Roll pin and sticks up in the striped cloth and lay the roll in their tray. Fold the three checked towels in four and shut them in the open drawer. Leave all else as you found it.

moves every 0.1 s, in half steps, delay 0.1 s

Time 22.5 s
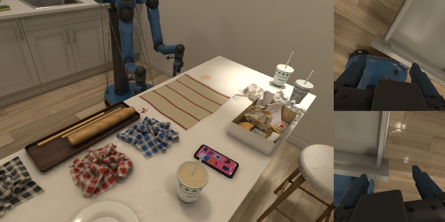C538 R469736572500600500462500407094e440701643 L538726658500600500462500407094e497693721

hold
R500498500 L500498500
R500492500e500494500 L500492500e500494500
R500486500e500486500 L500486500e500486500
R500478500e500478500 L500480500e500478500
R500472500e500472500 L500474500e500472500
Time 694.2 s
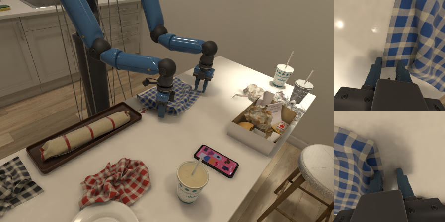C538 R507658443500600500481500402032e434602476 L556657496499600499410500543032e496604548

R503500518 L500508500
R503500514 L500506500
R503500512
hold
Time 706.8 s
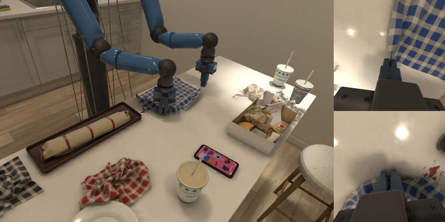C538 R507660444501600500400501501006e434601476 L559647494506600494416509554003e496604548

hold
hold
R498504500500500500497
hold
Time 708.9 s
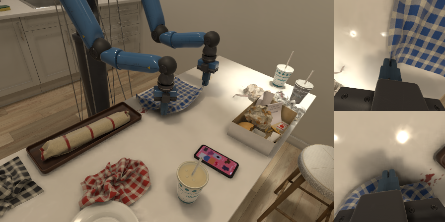C538 R508654439503600497401503486003e435601475 L561644492507599493419510558003e497603547

R507472490494478496500 L504488498498502496500
R508470492494476496500 L506488496498504496500
R505470490494476496500 L504486496498504498500
R506470492494478496500 L504484498496504498500
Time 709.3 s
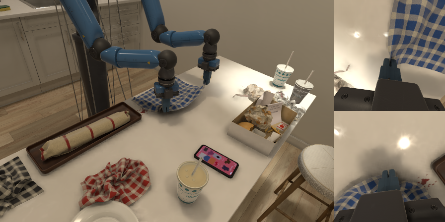C538 R510647437507600493405504468003e435601475 L562642492509599491421513559003e498603547

R506470494492478496500 L504484500496504496500
R506470494492476496500 L502486500498502496500
R506470494494478496500 L502486500498502496500
R504474496496482498500 L502488500
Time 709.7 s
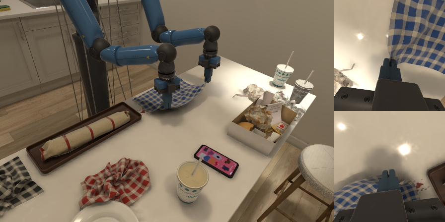C538 R511640435511599489412505452003e435601475 L563638491512599488422517561003e497603547

R502480498496486498500 L502490500500502498500
hold
R500498500
hold
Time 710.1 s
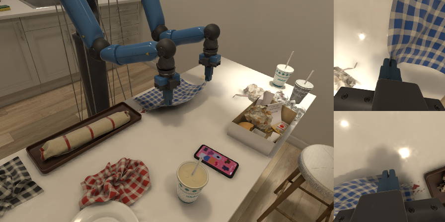C538 R512638435513598488415505447003e434601475 L563637491513598488423517561003e498603547

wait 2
R502486500496496498500 L502486498496502496500
R504470498492490494500 L504472498494502492500
R506454496486486493500 L508458498491502488500
R508444496481482489500 L512446495487504485500
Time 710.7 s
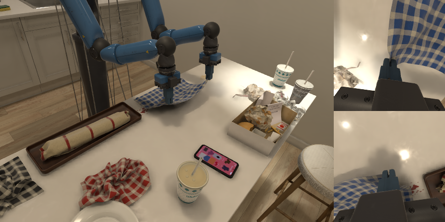C538 R512634434516598485418504443003e434601476 L564633491516597485424522562003e497604548

R510438493481482489500 L514440493487506483500
R512438491481482489500 L516440491487506483500
R514438491481482489500 L516440491487504485500
R514440491481484489500 L516440491487504485500
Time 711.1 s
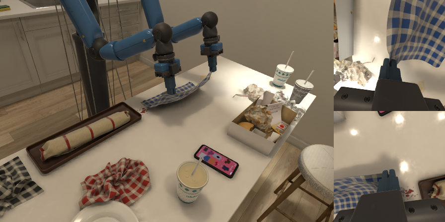C538 R515620433527593474427502431003e434602477 L567620489528593474431538561003e497604549

R513440489485490489500 L517440489487502485500
R513440489489496489500 L517442489489500487500
R513440487489500489500 L517440489489500489500
R515440487489500489500 L517440487489500489500
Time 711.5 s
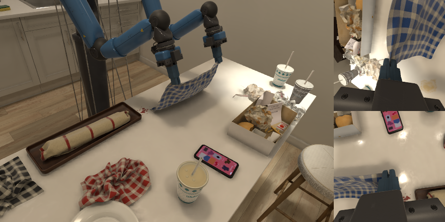C538 R518607430537587466432500427003e436601476 L571607487537587466436550558003e499603547

R517440485489500489500 L517440487489500489500
R519442485489500491500 L517442487489500491500
R515454487492500492500 L515452487492500492500
R512466491494500494500 L512466491494500492500
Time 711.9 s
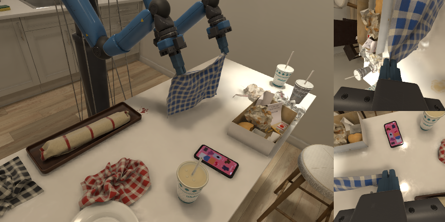C538 R522594427543581460432500427003e440598474 L575594484543581460440559554003e503600544

R504482496496500496500 L506482496
hold
R500500500
R500500500
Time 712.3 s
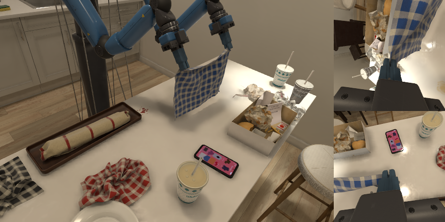C538 R523591426545579458432500427003e441597474 L576591483545579458442562553003e504600544

hold
hold
hold
hold
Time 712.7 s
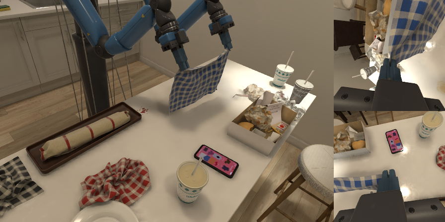C538 R523591426545579458432500427003e441597474 L576591483545579458442562553003e504600544

hold
hold
hold
hold
